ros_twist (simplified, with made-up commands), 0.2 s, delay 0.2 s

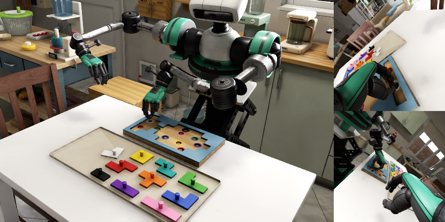R 384 -427 163, 5 27 -96, 18 95 27, 26, tips 15 26 124, 23 67 125, 7 67 125, -9 40 66, -21 39 59. L 341 -180 52, 1 0 -100, -100 6 -1, 12, tips 16 -32 125, 24 -59 125, 6 -60 125, -10 -41 63, -21 -40 57. Base. Camera 1394 571 737, -75 -47 -46, -55 84 3

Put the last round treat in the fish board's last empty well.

right_twist: {linear: {x: 0.000, y: 0.000, z: 0.000}, angular: {x: 0.00, y: 0.00, z: 0.00}}
right_gripper: {position: 0.026}
right_thumb: {thumb_x: 0.000, thumb_y: 0.000, thumb_z: 0.000}
right_index: {index_x: 0.000, index_y: 0.000, index_z: 0.000}
right_middle: {middle_x: 0.000, middle_y: 0.000, middle_z: 0.000}
right_ring: {ring_x: 0.000, ring_y: 0.000, ring_z: 0.000}
right_little: {little_x: 0.000, little_y: 0.000, little_z: 0.000}
left_twist: {linear: {x: 0.001, y: 0.000, z: -0.002}, angular: {x: 0.00, y: 0.00, z: 0.00}}
left_gripper: {position: 0.009}
left_thumb: {thumb_x: 0.000, thumb_y: 0.000, thumb_z: 0.000}
left_index: {index_x: 0.000, index_y: 0.000, index_z: 0.000}
left_middle: {middle_x: 0.000, middle_y: 0.000, middle_z: 0.000}
left_ring: {ring_x: 0.000, ring_y: 0.000, ring_z: 0.000}
left_little: {little_x: 0.000, little_y: 0.000, little_z: 0.000}
cmd_vel: {linear: {x: 0.000, y: 0.000}, angular: {z: 0.00}}
